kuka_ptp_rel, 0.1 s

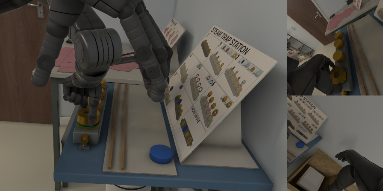R joints 107 60 -56 99 -100 104 -146, 473 -340 282, 0 0 -100, 100 0 0, 96, tips 15 -12 123, 21 106 124, 4 106 125, -13 107 122, -28 104 102. L joints 123 -15 -126 64 131 -105 171, 444 -24 64, 0 0 -100, 33 -94 0, 33, tips 15 -14 124, 15 -79 126, 6 -44 74, -10 -40 66, -21 -39 59. Torso joints 244. Base. Camera 478 -603 386, 15 90 -41, 99 -12 11

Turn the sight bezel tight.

L: PTP_REL {A1 0.13, A2 0.00, A3 0.10, A4 0.40, A5 -0.46, A6 0.17, A7 -0.65}
L: GRIP(30.4)
L: SET_thumb({thumb_x 0.5, thumb_y -1.9, thumb_z -0.5})
L: SET_index({index_x 0.4, index_y 3.1, index_z -0.6})
